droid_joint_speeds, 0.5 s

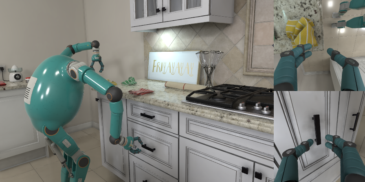R joints 37 73 -100 87 -70 -58 -17, 357 -463 572, 86 6 -50, -50 -1 -86, 31, tips 0 -25 146, 12 24 146, -12 23 146. L joints 125 78 -75 119 -63 94 -114, 397 183 1058, 0 -1 -100, -100 8 0, 41, tips 0 30 145, 12 -28 147, -12 -29 146. Torso joints 421. Base. Camera -504 -1621 1242, 58 79 -19, 80 -60 -3

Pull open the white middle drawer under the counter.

[0.09, -0.08, -0.03, -0.13, 0.03, 0.06, 0.05, 0.70, 0.000, -0.006, 0.001, 0.000, 0.007, 0.000, 0.000, 0.009, 0.000, 0.01, 0.00, 0.00, 0.00, 0.00, 0.00, 0.00, 0.68, 0.000, 0.000, 0.000, 0.000, 0.000, 0.000, 0.000, 0.000, 0.000, -0.001, 0.000, 0.000, 0.000]
